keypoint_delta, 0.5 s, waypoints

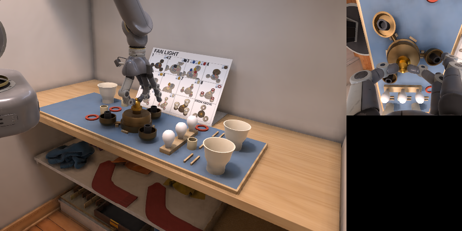R -118 327 913, 0 100 0, 56 0 83, 18, tips 0 -25 158, 30 101 174, 0 17 160, -30 101 173. Base. Camera 440, 2 38 93, 100 -6 0

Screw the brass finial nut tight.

R500500498499500522501500478t500514492i500501500m500477486r500501500 B500500499
